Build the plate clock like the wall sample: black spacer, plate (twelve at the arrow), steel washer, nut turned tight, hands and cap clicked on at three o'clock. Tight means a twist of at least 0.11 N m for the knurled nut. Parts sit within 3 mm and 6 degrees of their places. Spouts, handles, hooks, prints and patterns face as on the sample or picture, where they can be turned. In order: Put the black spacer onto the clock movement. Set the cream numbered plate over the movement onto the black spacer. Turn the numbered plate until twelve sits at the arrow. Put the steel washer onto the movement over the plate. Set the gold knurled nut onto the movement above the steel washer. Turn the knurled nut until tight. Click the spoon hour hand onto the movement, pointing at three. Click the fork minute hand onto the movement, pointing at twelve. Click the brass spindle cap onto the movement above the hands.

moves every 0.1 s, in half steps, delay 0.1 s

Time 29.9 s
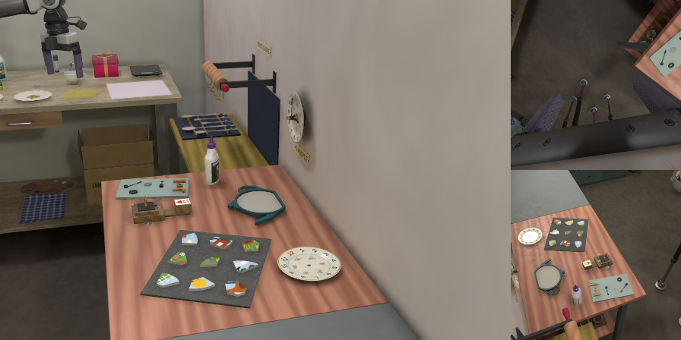C522 R356608702504600502588498453110e265568692

hold
B500499500
B501496500
B502491500
B504486500
B505481500
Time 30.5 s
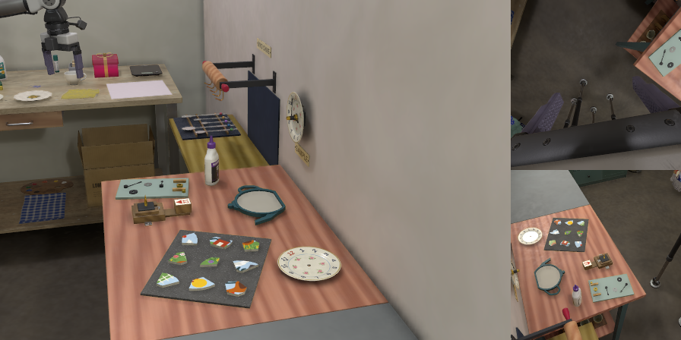C522 R357608701504600502588497453110e265568691

B506477500
B507472500
B508469500
B509465500
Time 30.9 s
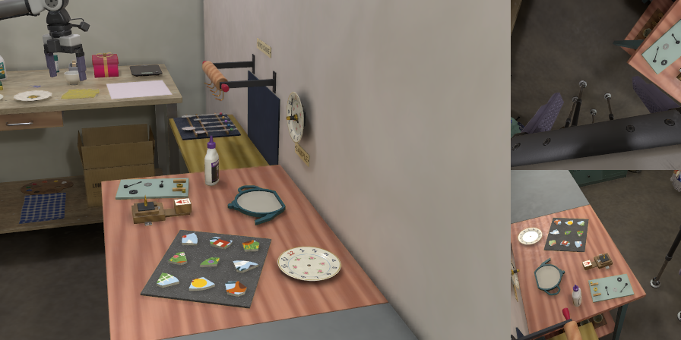C522 R362608691504600502588497453110e272568680

B509463500
B510460500
B511458500
B512455500
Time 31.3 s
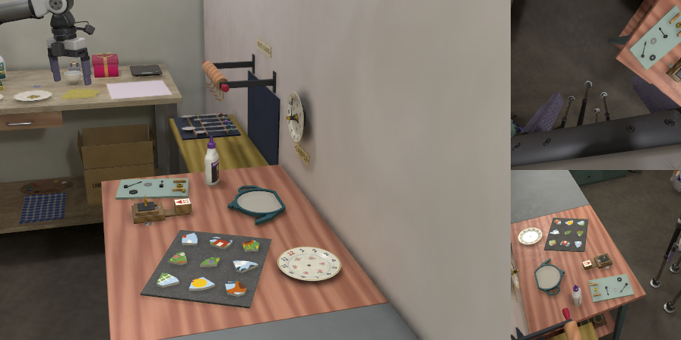C522 R369608679504600502588498453110e277568669

B512454500
B511453500
B511453500
B512453500
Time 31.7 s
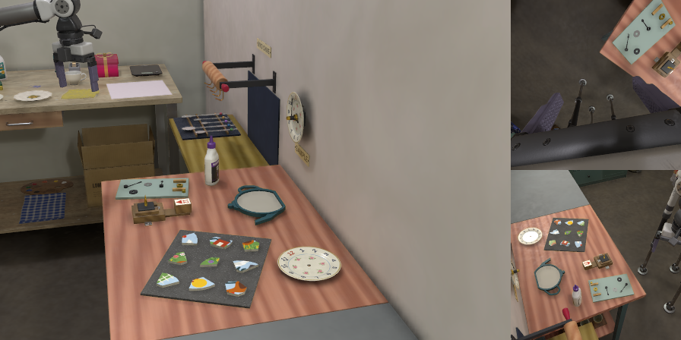C522 R378608662504600502588498453110e286568653

B512454500
B512455500
B511457500
B510459500
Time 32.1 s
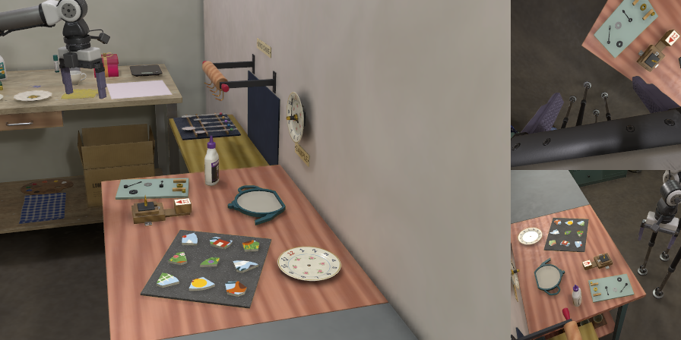C522 R387608645504600502588498453110e296568636

B510462500
B509464500
B508467500
B507471500
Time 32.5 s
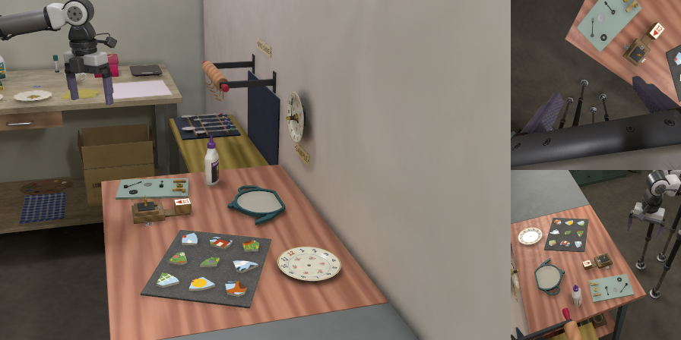C522 R396608629504600502588498453110e305568618

B507475500
B506480500
B504484500
B502489500
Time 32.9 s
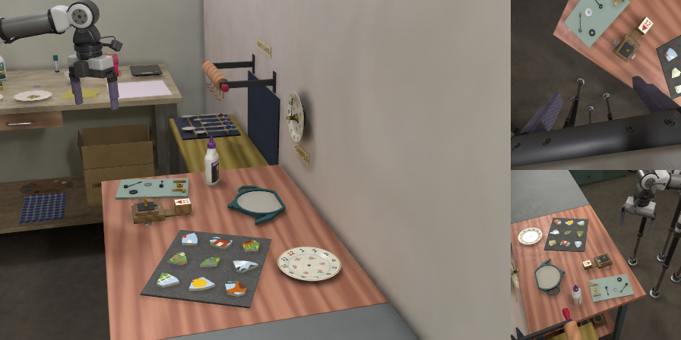C522 R401608621504600502588498453110e309568612

B501493500
hold
hold
hold
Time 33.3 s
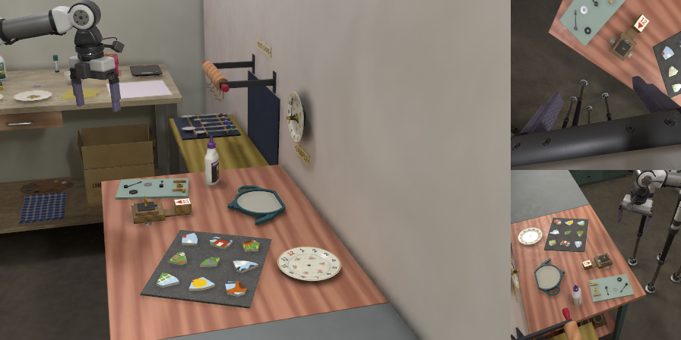C522 R402608618504600502588498453110e311568609

hold
hold
R510506497504500498500
R524516496508500497460
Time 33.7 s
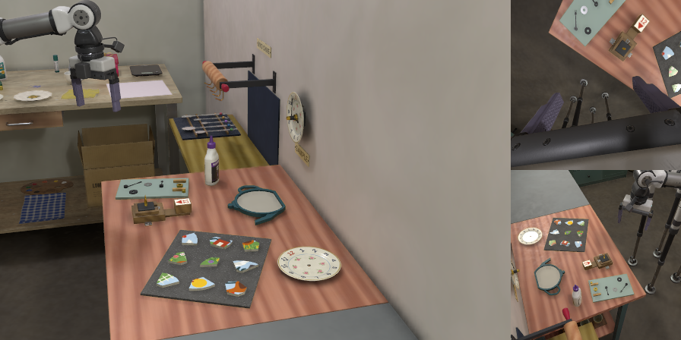C522 R402608618504600502589498454110e311568609

R545532490515500493460
R559544490521500490460
R572556487525500486500
R576564487527500487500
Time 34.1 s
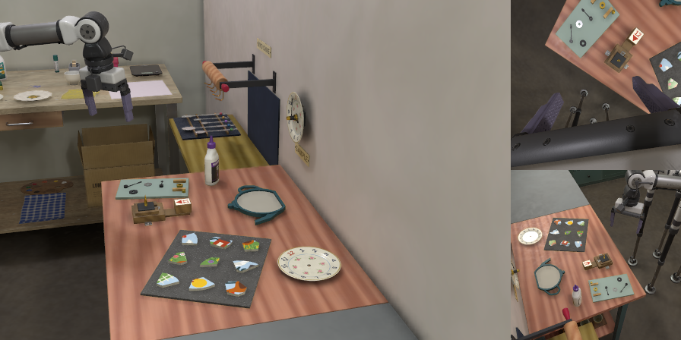C522 R412615617509599514588499453107e315569611

R576568485529502487460
R574570485530502485500
R565566488528500485500e554526519
R555562491523500488500
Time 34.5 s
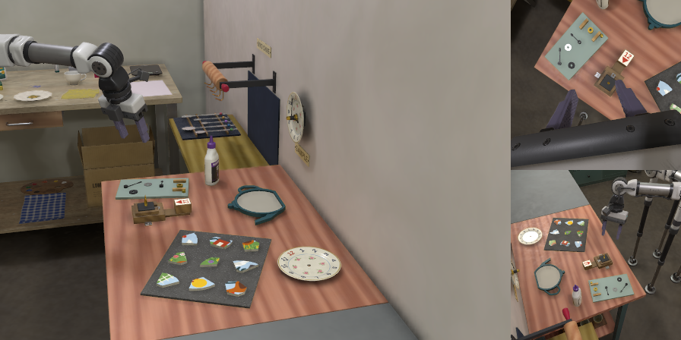C522 R428630613520591535588499452060e328572616

R541546494519500492500
R525532494513500493500
R510514497
hold
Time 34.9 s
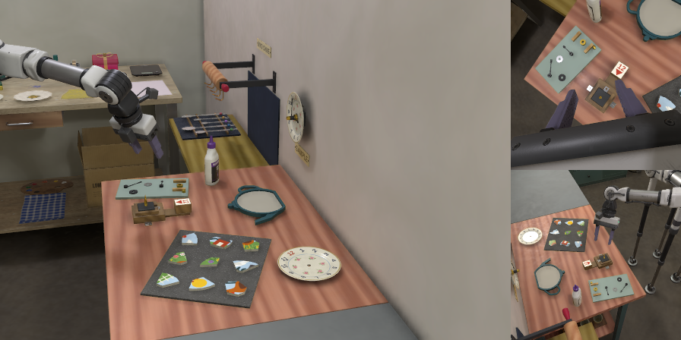C522 R434637612524587544588500452060e335575618

hold
R500500500
hold
R498496504
R495488510
R486490525500500502477
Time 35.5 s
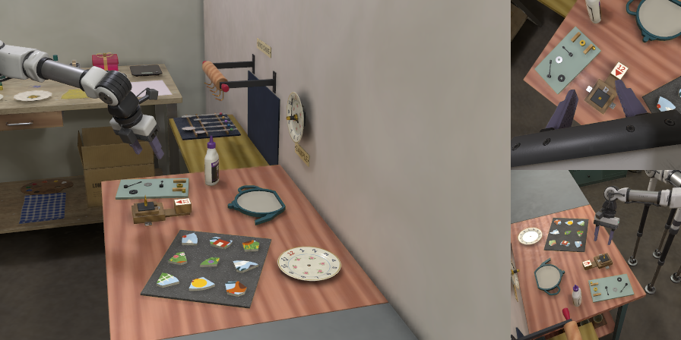C522 R434637613524587544588500452060e335576618

R472504546498502502500
R462524565496502502500
R455542574494502501500
R457554572
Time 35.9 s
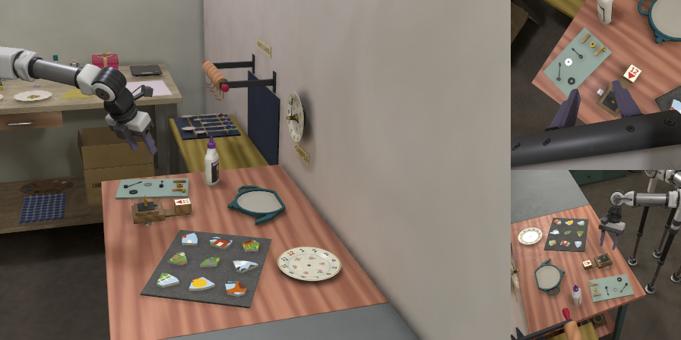C522 R427640625523588541587500451037e324578616

R457562568496502502500
R462570563496502504500
R464578557494502503500
R472582544
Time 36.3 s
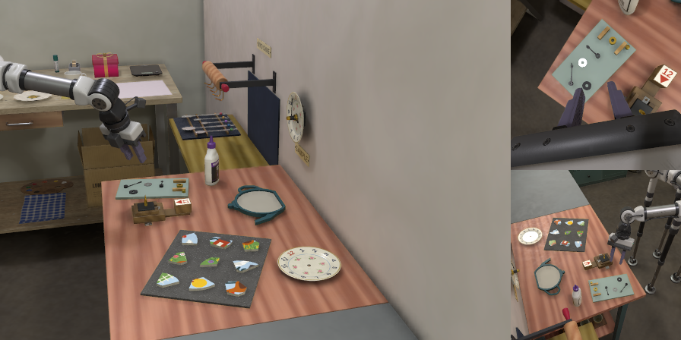C522 R420652636522590538586500450037e317583614

R481582532496502502500
R488570519
R495550510498500502500
R498528502
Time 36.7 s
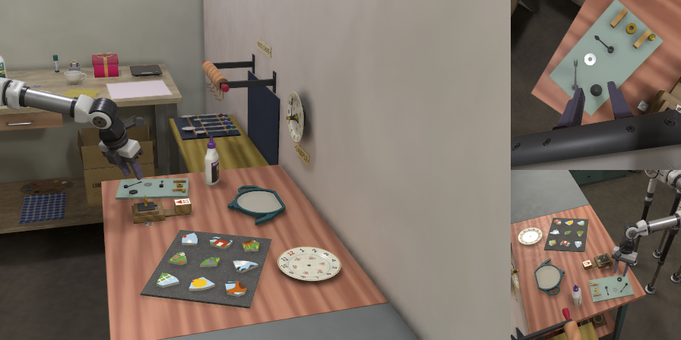C522 R416668642521591535586500449037e315593613

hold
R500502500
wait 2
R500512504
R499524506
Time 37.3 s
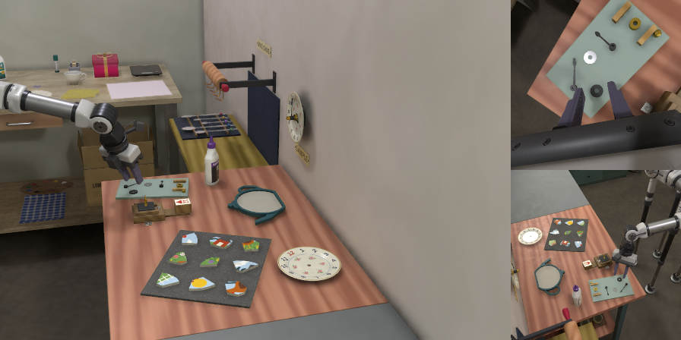C522 R416670642521591535586500449037e315594613

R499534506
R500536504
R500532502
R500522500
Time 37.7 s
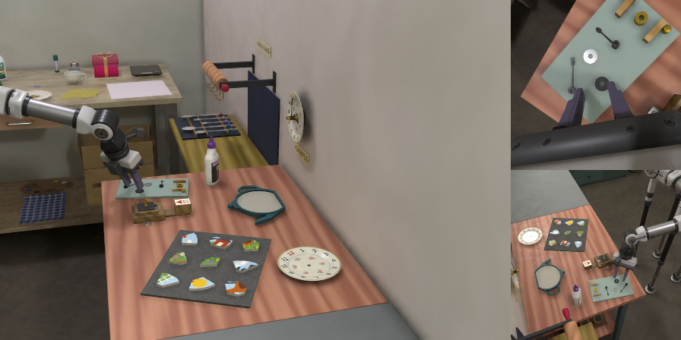C522 R415677644521591535586500449037e316598613

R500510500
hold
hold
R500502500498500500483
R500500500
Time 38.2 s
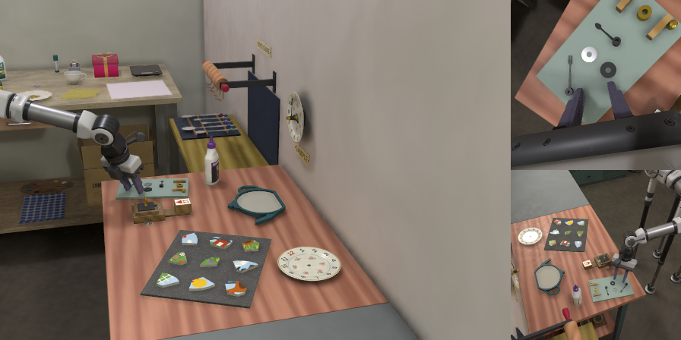C522 R416678643521591535586500449037e316598613

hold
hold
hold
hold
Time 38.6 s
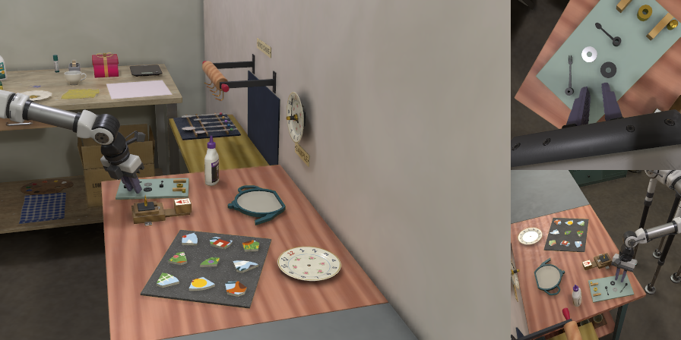C522 R415678643521591535586500449020e316598613

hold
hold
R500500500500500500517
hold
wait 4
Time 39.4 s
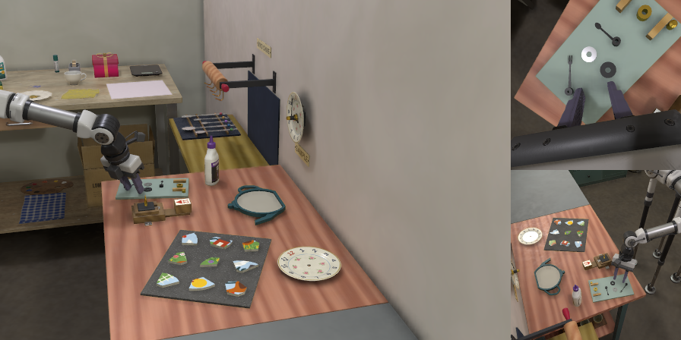C522 R415678643521591535586500449037e316598613

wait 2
R502486500
R508470503500502500500
R527456509500504500500
R545456514500506500500
R545476514
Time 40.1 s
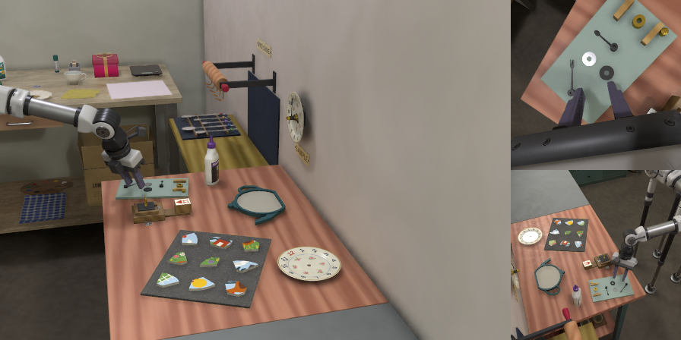C522 R419672645522591534585500448037e320595615

R531500511500504500500
R516508505
hold
R500500500
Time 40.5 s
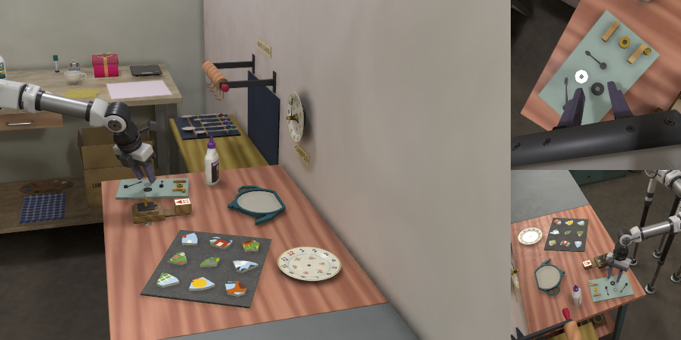C522 R425671647522591534584500445037e324595616

hold
hold
R502510504
R503522508
R505532507
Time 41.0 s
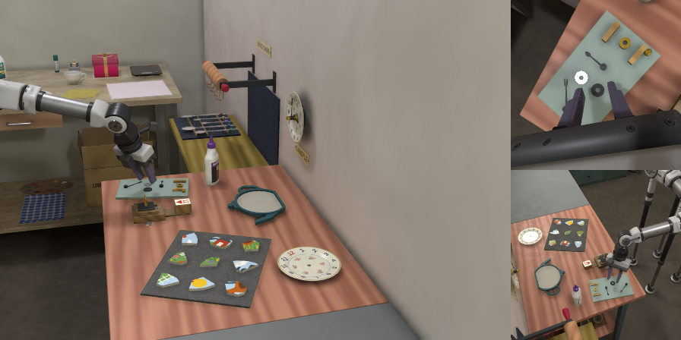C522 R425673647522591534584500445037e324596616

R504532504
R502526500
R500518500
R500510500
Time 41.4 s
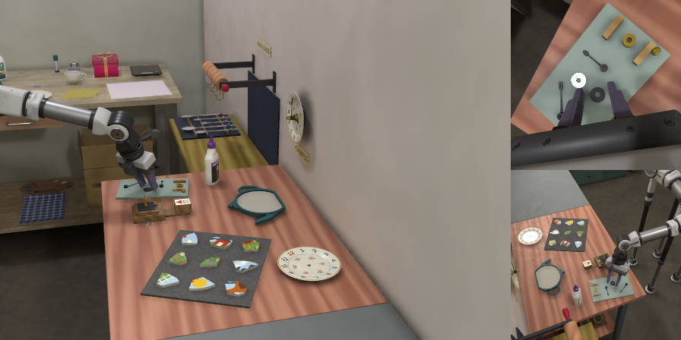C522 R425678648522591534584500445037e325599616

hold
hold
R500502500500500500483
R500500500
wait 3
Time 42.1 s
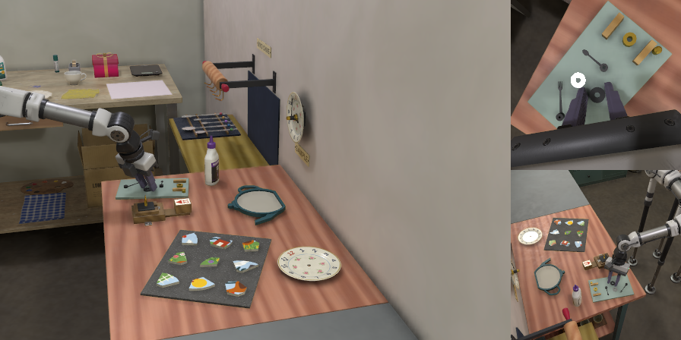C522 R425678648522591534584500445023e325599616

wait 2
R500484498
R499464494
R498442474500504500500
R499432448500508500500e486454499
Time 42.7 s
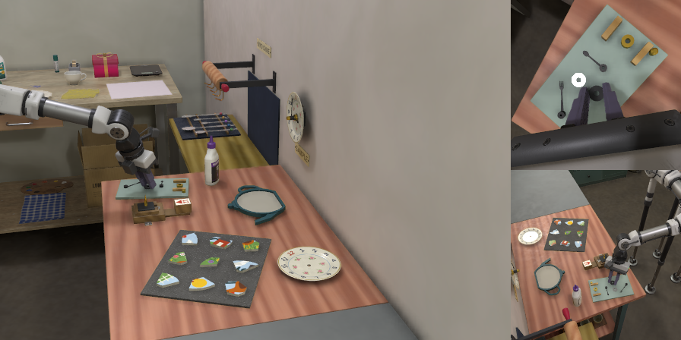C522 R425675647522591534584500446022e325598616

R502436420500510500500
R499448401500510500500
R498468389500512502500
R499478387500512502500
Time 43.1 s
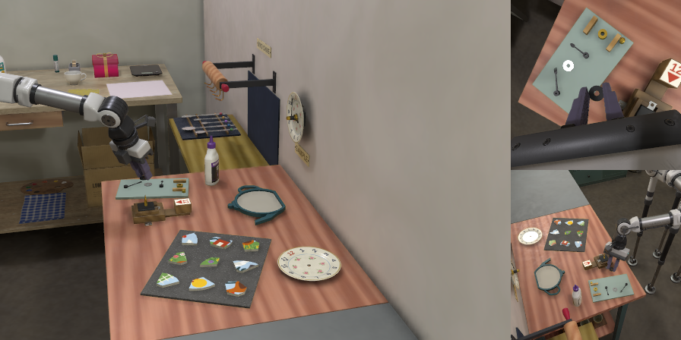C522 R425662630525591533580500440022e321589615

R500490390500510500500
R500496398500508500500
R499502422500506500500
R501504448498504500500
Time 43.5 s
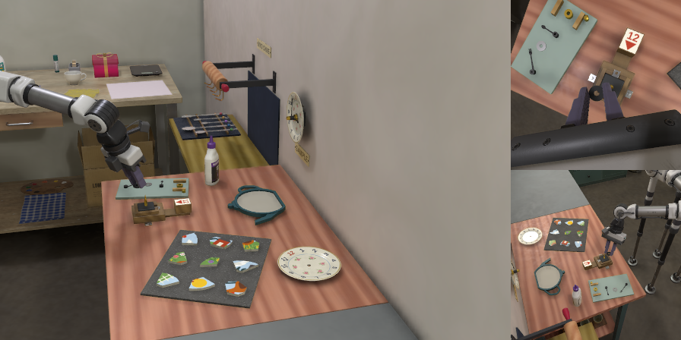C522 R425660611527591531576500435022e323589616

R500504474498502500500
hold
hold
hold
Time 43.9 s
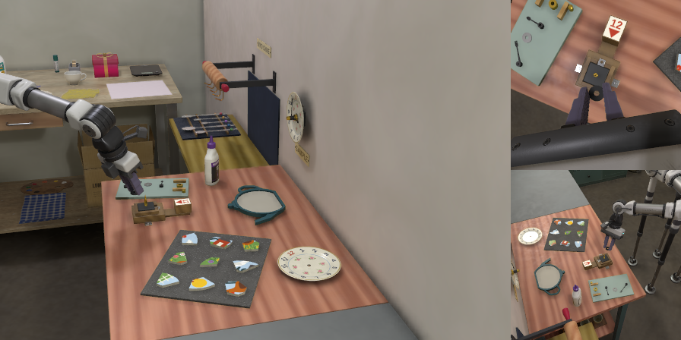C522 R425660604527591530575500434022e325590616

R511500511
R520502520
R528508527
R526516527
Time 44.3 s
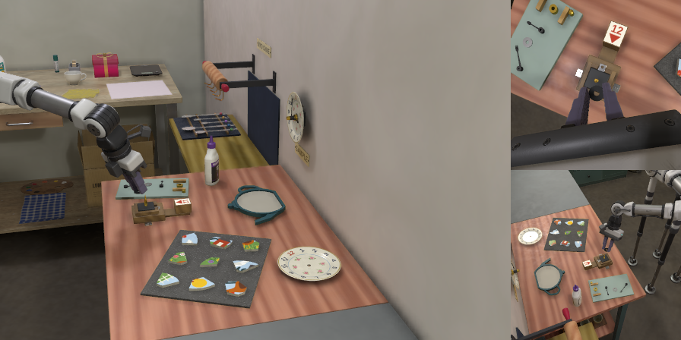C522 R428661607527591530575500434022e327590617

R516520520
R505520509
R500520502
R500520500
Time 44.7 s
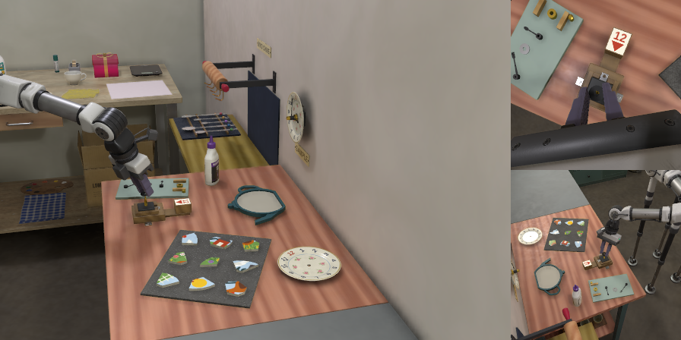C522 R430664609527591530575500434022e329592617

R500520500
R500518500
R500518500
R500520500
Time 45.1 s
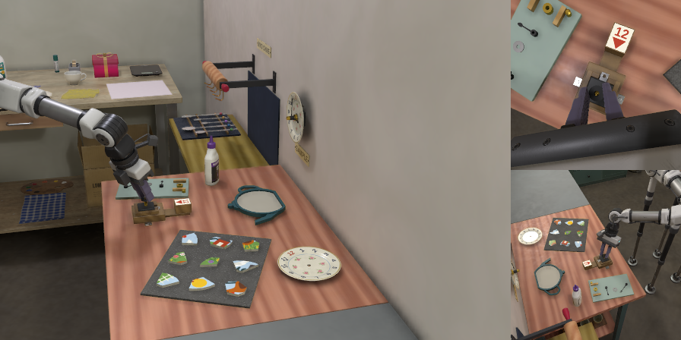C522 R430669609527591530575500433022e329595617

R500522498
R500520500
R500512500
hold
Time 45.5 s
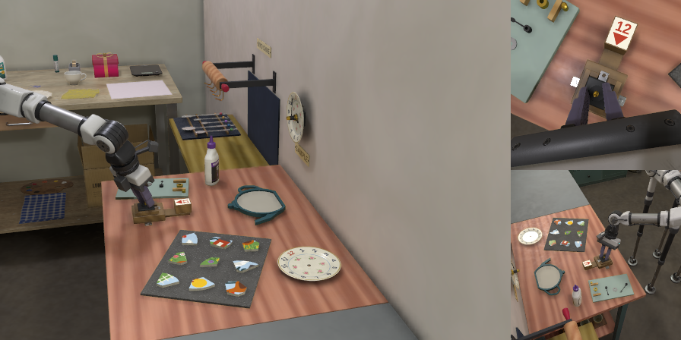C522 R430672609527591530575500433022e330597617

hold
R500502500500500500511
hold
R500500500
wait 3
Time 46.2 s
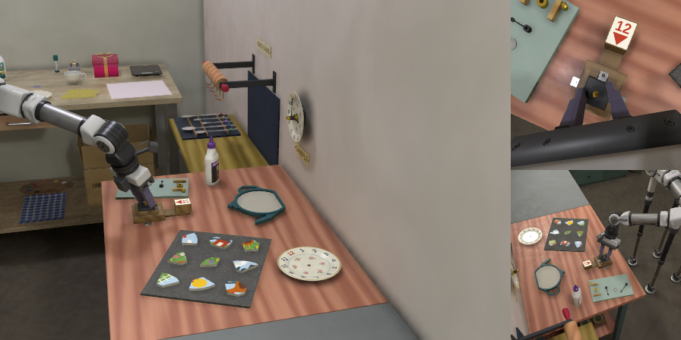C522 R430672609527591530575500433033e330597617

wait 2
R500486500500500500487
R500468500
R500440500
R506422497
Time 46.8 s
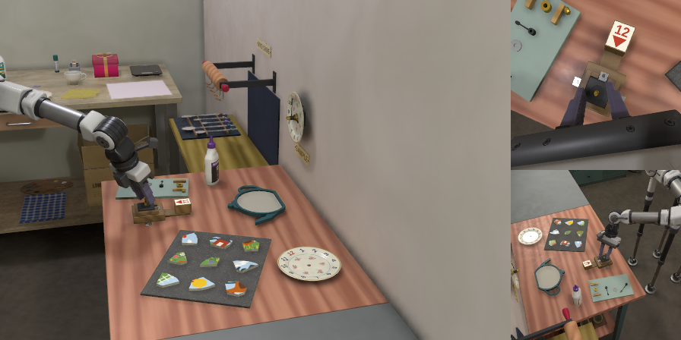C522 R431666609527591530575500434020e329594617

R536438479494502501500
R570468460488504501500
R593492449484504500500
R598502445482502500500
